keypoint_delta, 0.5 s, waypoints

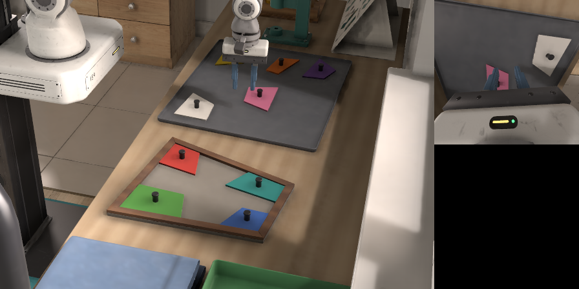R 82 899 1607, 0 100 -1, -99 0 12, 34. Base. Camera 984, 1 56 83, 100 -1 0

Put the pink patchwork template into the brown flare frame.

R547525571501500501501500501 B500500500
